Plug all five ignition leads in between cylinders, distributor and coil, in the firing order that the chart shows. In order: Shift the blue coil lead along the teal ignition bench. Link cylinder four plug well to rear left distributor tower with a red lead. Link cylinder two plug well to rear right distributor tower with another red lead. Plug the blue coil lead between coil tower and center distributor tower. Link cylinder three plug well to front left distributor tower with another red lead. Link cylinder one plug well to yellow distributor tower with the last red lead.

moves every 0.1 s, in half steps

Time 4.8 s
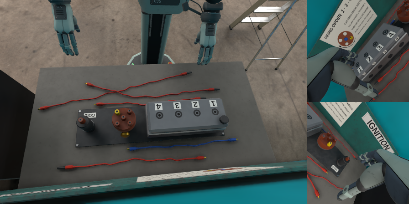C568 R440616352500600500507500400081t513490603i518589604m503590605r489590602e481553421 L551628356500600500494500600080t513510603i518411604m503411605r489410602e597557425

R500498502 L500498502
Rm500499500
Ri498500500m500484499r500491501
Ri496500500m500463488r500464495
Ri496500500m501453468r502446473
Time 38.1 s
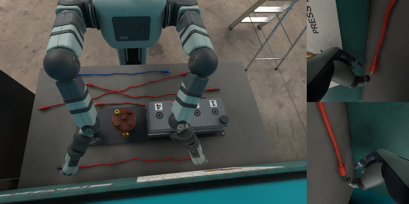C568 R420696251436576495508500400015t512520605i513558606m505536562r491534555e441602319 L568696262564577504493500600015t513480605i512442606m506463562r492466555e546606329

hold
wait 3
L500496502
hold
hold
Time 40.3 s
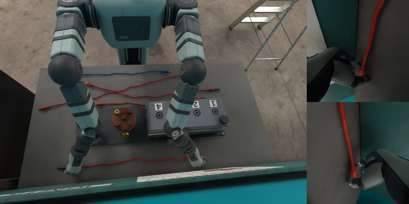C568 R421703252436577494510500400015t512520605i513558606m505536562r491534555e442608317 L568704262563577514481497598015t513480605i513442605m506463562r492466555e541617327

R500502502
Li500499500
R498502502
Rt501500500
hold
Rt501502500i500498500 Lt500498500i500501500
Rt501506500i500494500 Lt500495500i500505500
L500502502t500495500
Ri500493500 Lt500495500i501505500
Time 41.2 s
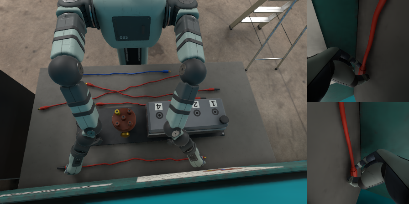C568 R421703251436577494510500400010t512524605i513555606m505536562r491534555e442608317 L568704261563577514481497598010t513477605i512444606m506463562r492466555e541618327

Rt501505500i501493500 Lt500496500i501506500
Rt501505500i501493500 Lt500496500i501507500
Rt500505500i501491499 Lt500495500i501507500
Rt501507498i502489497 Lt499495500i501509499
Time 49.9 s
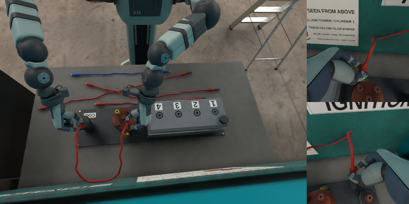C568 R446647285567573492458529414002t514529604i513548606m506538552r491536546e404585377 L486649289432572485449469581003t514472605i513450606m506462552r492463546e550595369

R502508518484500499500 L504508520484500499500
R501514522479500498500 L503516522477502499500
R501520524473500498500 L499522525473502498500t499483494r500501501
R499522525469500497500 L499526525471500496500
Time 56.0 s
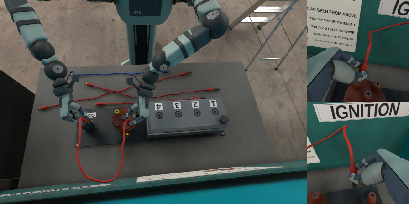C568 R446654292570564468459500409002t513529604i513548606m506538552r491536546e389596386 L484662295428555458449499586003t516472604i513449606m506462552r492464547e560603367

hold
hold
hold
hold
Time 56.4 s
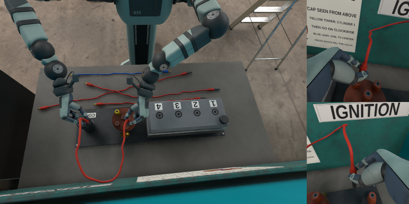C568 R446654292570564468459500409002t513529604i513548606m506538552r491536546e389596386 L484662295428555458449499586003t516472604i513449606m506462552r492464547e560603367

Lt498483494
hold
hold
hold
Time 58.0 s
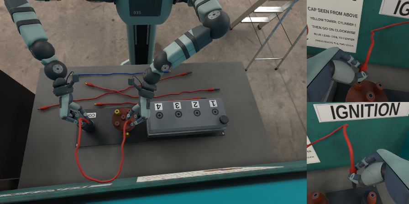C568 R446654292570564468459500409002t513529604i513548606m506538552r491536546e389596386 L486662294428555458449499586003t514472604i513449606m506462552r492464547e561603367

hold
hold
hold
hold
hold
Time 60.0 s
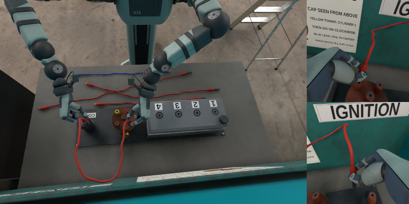C568 R446654292570564468459500409002t513529604i513548606m506538552r491536546e389596386 L486662294428555458449499586003t513472604i513449606m506462552r492464547e561603367

hold
Rt500517494
hold
hold
hold
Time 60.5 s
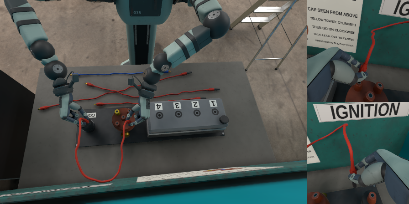C568 R446654292570564468459500409002t512529604i513548606m506538552r491536546e389596386 L486662294428555458449499586003t513472604i513449606m506462552r492464547e561603367

hold
hold
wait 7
L497500505
L493502508
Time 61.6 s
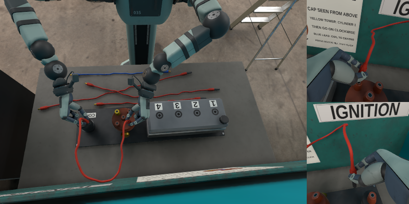C568 R446654292570564468459500409002t512529604i513548606m506538552r491536546e389596386 L485662294428555458449499586003t513472604i513449606m506462552r492464547e561603367

L495504507t501482494
L501506504
L504506501
L507504503
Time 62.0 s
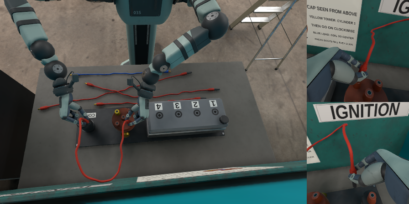C568 R446654292570564468459500409002t512529604i513548606m506538552r491536546e389596386 L485663295428555458449499586003t513471605i513449606m506462552r492464547e560604367

L505504503
L503506503
L501504504
Lt500481493i504520492
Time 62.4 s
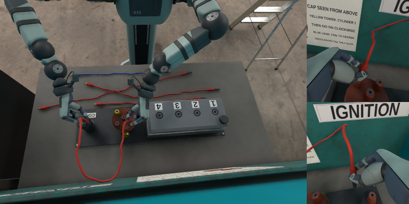C568 R446654292570564468459500409002t512529604i513548606m506538552r491536546e389596386 L485664295428554457449499586003t514471605i513449606m506462552r492464547e560604367

Lt500478491i504523490
Lt501475488i505526487
Lt501472486i506529485
Lt502469484i506532482
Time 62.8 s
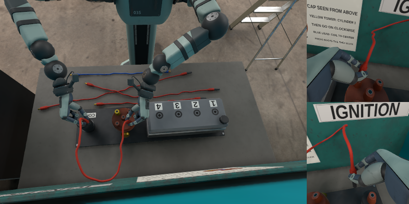C568 R446654292570564468459500409002t512529604i513548606m506538552r491536546e389596386 L485664295428554457449499586002t514471604i513449606m506462552r492464547e560604367

Lt503467482i507534480
L506502507
L509502512t502467482
L510502516
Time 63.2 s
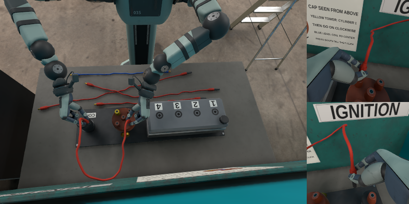C568 R446655292570564468459500409002t512529604i513548606m506538552r491536546e389596386 L486664296428554457449499586002t514470604i513449606m506462552r492464547e561604367

L510504516
L505512515
L503520512
L501528512502502498500
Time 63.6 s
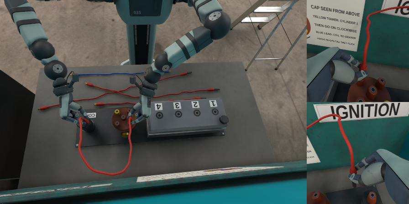C568 R446654292570564468459500409002t512529604i513548606m506538552r491536546e389595386 L487664297427553456448500586002t515470604i514449606m506462552r492464547e562604367

L501534512
L499538513
L499538513
Lt502468482i507535479
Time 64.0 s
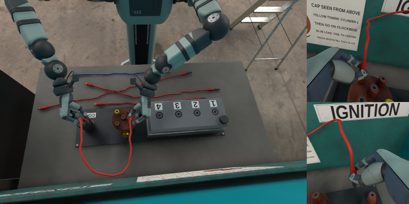C568 R446654292570564468459500409002t512529604i513548606m506538552r491536546e389596386 L487666297427552455448501585001t517470604i514449606m506462552r492464547e562606367

L499534513
Rt502517494i503484494
hold
hold
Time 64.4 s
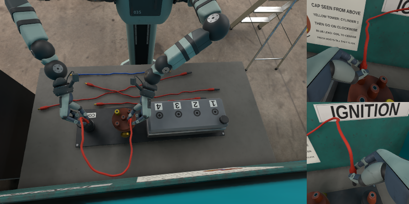C568 R446654292570564468459500409001t513530604i516549606m506538552r491536546e389596386 L487666296427552455448501585001t519469604i514449606m506462552r492464547e562606367

hold
hold
hold
hold
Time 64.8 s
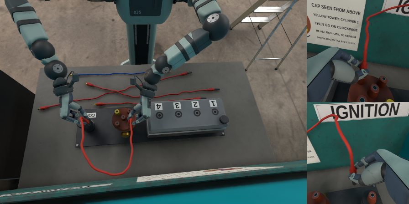C568 R446654292570564468459500409001t513530604i516549606m506538552r491536546e389596386 L487666296427552455448501585001t519469604i514449606m506462552r492464547e562606367

L493532516
L491532516
L491532516
Rt503516494i500482493
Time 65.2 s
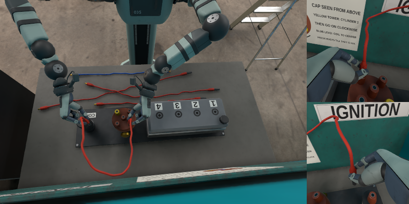C568 R446654292570564468459500409001t513530604i516549606m506538552r491536546e389596386 L487666297428552455448502585001t519469604i514448606m506462552r492464547e561606367

hold
hold
hold
hold
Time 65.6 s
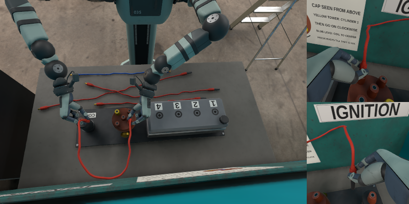C568 R446654292570564468459500409002t515530604i513549606m506538552r491536546e389596386 L487666297428552454448502585001t519468604i514448606m506462552r492464547e561606367

hold
hold
hold
hold
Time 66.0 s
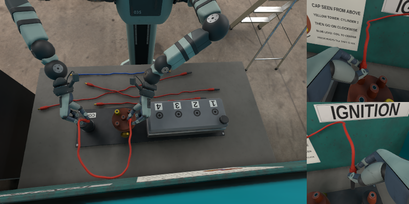C568 R446654292570564468459500409002t515530604i513549606m506538552r491536546e389596386 L487666297428552454448502585001t519468603i514448606m506462552r492464547e561606367

Rt499516494 L491532516
L487532517
L486532519
hold
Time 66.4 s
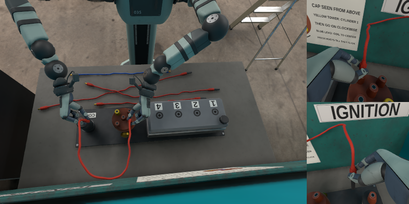C568 R446654292570564468459500409002t514530604i513549606m506538552r491536546e389596386 L486666297428552454447502585000t519467603i514446607m506462552r492464547e561606367

hold
hold
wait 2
L486532519
L484532522
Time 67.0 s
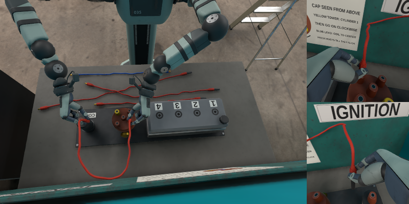C568 R446654292570564468459500409002t514530604i513549606m506538552r491536546e389596386 L486666297428552454447502585000t519466603i514445607m506462552r492464547e560606367

L484532522
Lt500474485
Rt498516494
hold
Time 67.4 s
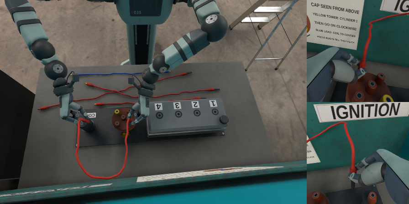C568 R446654292570564468459500409002t514530604i513549606m506538552r491536546e389596386 L485667298428552455448502585000t516464602i514443607m506462552r492464547e560606367

hold
hold
hold
hold
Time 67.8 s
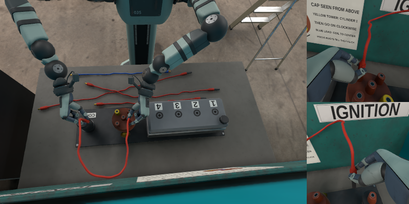C568 R446654292570564468459500409001t513530604i513549606m506538552r491536546e389596386 L485667298428553455448502585000t516464602i514443607m506462552r492464547e560606367

hold
L489530517
L489532517
hold
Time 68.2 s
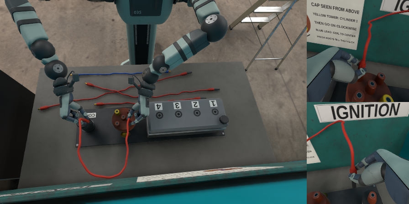C568 R446654292570564468459500409001t512530604i513549606m506538552r491536546e389596386 L485667298428552454448502585000t516464602i514443607m506462552r492464547e560607366

L491528514
L496510509
L503494503
L502492502
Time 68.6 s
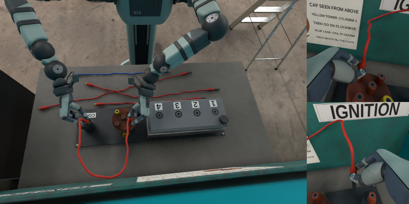C568 R445655292570564468459500409001t512530604i513549606m506538552r491536546e389596386 L485667297428554457449501586000t514466603i513445607m506462552r492464547e560606367

L501494504
Lt504471483
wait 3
L502496508
hold
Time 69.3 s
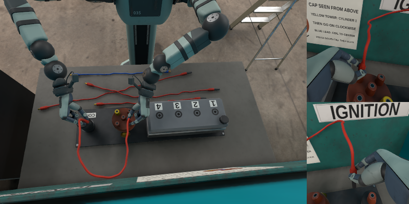C568 R445654292570564468459500409001t512530604i513549606m506538552r491536546e389595386 L485666297428555457449500586000t513466603i513445607m506462552r492464547e561605367

hold
Lt506471483i508538480
hold
L503496503500500500500
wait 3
L503498503
Lt506470482
hold
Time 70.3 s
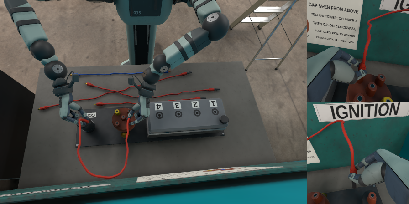C568 R446654292570564468459500409001t512530604i513549606m506538552r491536546e389595386 L486666297428555457449500586000t513467603i513446606m506462552r492464547e561605367

Rt500515494i503481492 L503498503500500500500
hold
hold
Rt504514495
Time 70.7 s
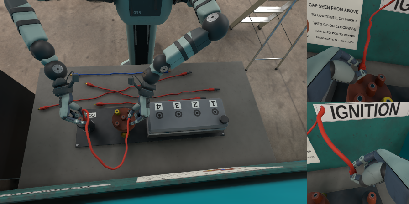C568 R446654292570564468459500409000t508532603i522545605m506538552r491536546e389595386 L486666297428555457449500586000t514467603i513446606m506462552r492464547e561605367

Rt508514495i494486493
Rt510514495i494486493
Rt507513495i493488494 Lt504482492i504522492
Lt500498500i500502500
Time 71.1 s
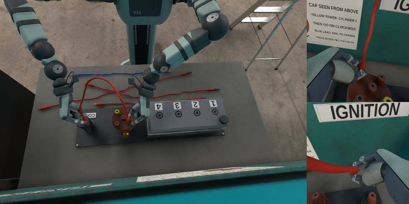C568 R446654292570564468459500409000t506531603i517546606m506538552r491536546e389596386 L486666297428555457449500586001t514467603i514446607m506462552r492464547e561605367

Ri499484493 Lt500501500i499500500
L500496502i498499500
Rt506516495i503483493 Lt500500499i499500499
Rt504516495i500484493 Lt500500499i500500499
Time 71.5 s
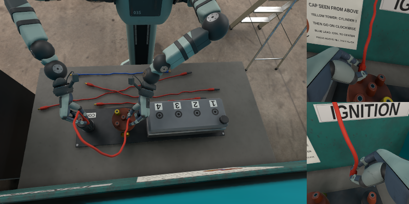C568 R446654292570564468459500409000t508529604i517546606m506538552r491536546e389596386 L486666297428555457449500586004t513469604i513443607m506462552r492464547e561605367

Lt500504500i499496499
Rt503517494i504482492 Lt500510501i500495499m500501504r500501504
Li500496499m500502506r500502505
Rt502517494 Lt499507501i500500499m500501507r500502506
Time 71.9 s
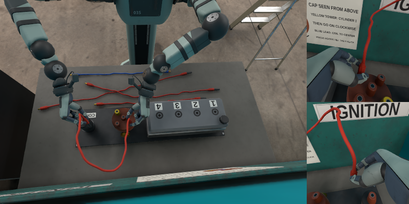C568 R446654292570564468459500409002t507529604i513546606m506538552r491536546e389596386 L486666297428555457449500586013t513477604i512439605m506463556r492465550e561605367

Li500502500m499500505r500501504
Rt502516495 Lm499500504r500500503
Li500502500m500500502r500500502
Lm500500502
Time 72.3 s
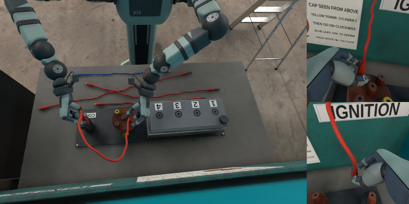C568 R446654292570564468459500409000t504529604i514545605m506538552r491536546e389596386 L486666297428555457449500586015t513480605i512440605m505464561r492466555e561605367

R501498506t504517495 L503496505
R501498512 L506494509
R505498523 L511488514500500502500
R515498540500502500500 L520484518
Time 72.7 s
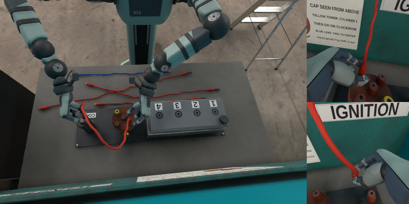C568 R446654294570564468459500409000t501529603i514543605m506538552r491536546e388596387 L486665298428555457449500586015t513480605i512441605m505464562r492466555e562604367

R532498552500504500500 L531482520
R556496561500506500500 L540482524502502500500
R578494559500508502500 L549484526
R596490547500508502500 L559488526502504498500
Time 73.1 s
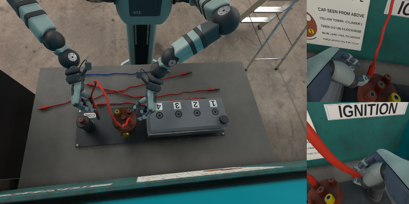C568 R455654305568564465455500411000t499530603i514542604m506538552r491536546e389593388 L494662303427555458450499586015t513480605i512441605m505464562r492466555e570600370

R605486532500508500500 L567494526
R611482521500508500500 L571498525502506498500
R614480514500506500500 L571500525502506498500
R616478514500506500500 L573500527501506496500
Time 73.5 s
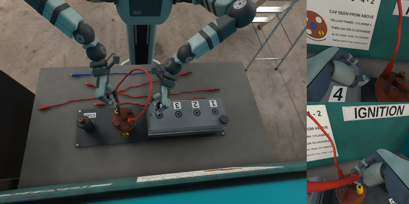C568 R477651310566565462450500413000t499531602i514542604m506538552r491536546e409580377 L508661307427557461453499588015t513480605i512441605m505464562r492466555e583597376

R614480514500508498500 L573500527501506496500
R610482517500508498500t515516496i503487495e635474471 L573500527502506498500
R601486523500508500500e625486483 L576500529503508497500
R585496535500508500500e615490493 L583502531503508495500
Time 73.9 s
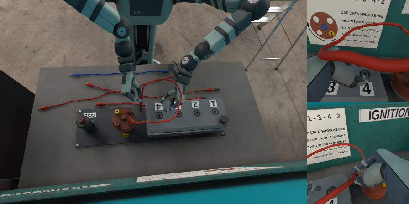C568 R500648313564564458445499416000t499531603i514542605m506538552r491536546e437574371 L524662313427559465457499590015t513480605i512441605m505464562r492466555e597596386

R566506549500510500500 L591502533503508495500
R549516563502510500500t514517496i503486494 L598500536501508496500e575520582
R539520567502510498500 L597500534503508495500e567526584
R534520560500510498500 L595502531503508495500
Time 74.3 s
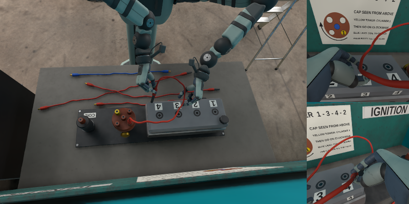C568 R511650324561565454440500420000t499530603i514541605m506538552r491536546e458572373 L544662320427562470462499592015t513480605i512441605m505464562r492466555e612600403

R528520537500508500500e576506520 L577500516501508496500
R520518500500506500500t514518495 L554500496501506496500
R512514463 L530500477
R504512436 L512500463
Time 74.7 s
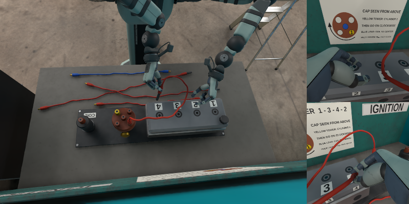C568 R517654325559564451436499423000t499531603i514541605m506538552r491536546e469575374 L557663320428564474466500594015t513480605i512441605m505464562r492466555e617602410

R502510424 L503500456
R502508426 L501498459
R503506438t514520494i503484492 L503498467
R503504458t514519495i503485493 L501496477
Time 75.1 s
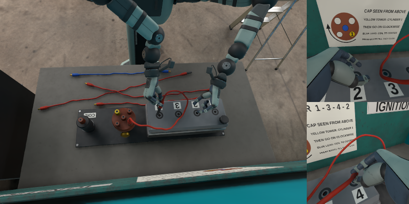C568 R518656310559565451436500423000t499531603i514540605m506538552r491536546e465580369 L558663311428564474466499594015t513480605i512441605m505464562r492466555e613601404

R501502477t514518495i502486493 L499496488
R498498490
Ri502487494 L498498500
hold
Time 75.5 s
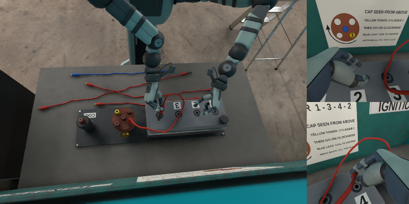C568 R518657306559565451437499423000t499533602i516539604m506538552r491536546e465581368 L558663309428564474466499594015t513480605i512441605m505464562r492466555e613601403

hold
hold
R497500503
R495500503 L497500503
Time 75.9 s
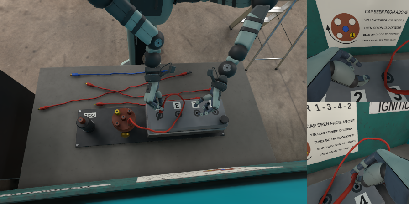C568 R518657306559564451437499423000t498533602i515540604m506538552r491536546e465581368 L558663309428564474466499594015t513480605i512441605m505464562r492466555e613601403

hold
hold
hold
R498498500505504497500
R498498500513506493500
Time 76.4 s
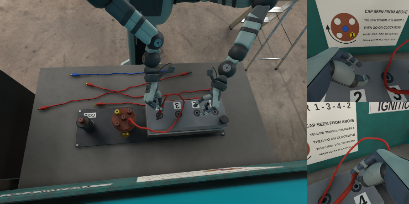C568 R518657306559565452436501423000t498533602i515540604m506538552r491536546e464581368 L558663309428564474466499594015t513480605i512441605m505464562r492466555e612601403

R496496499520510488500
R494496499525512484500
R495496497529514483500
R496496499529514483500
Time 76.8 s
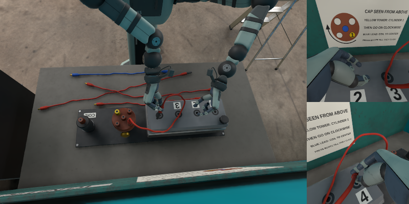C568 R518657306561567458431520431000t498533602i515540604m506538552r491536546e460581367 L558663309428564474466499594015t513480605i512441605m505464562r492466555e612601403

R496496499529514483500
R495498497529514483500
R495500497531514483500
R495502497529514483500
